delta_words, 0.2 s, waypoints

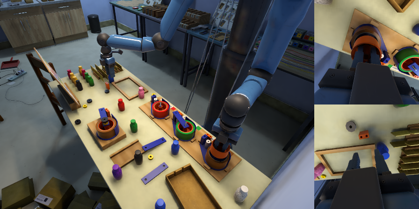R -302 605 995, 0 100 0, -66 0 75, 41. L 254 599 426, 0 100 0, -81 0 59, 20. Base. Camera 694, 0 66 75, 100 0 0

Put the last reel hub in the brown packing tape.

R left 20 down 17 near 20 tipaway 0 L down 25 near 1 ccw 1 close 20 B500500500
